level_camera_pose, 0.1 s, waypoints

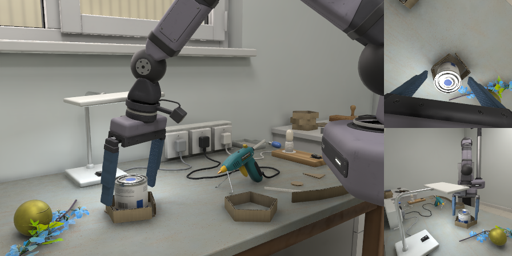R -138 258 729, -19 98 11, -54 -1 -84, 128. Camera 310, 0 17 99, 100 1 0
R466565432481598511446499416128

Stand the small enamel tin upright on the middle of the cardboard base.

R468555432481597512446500416128
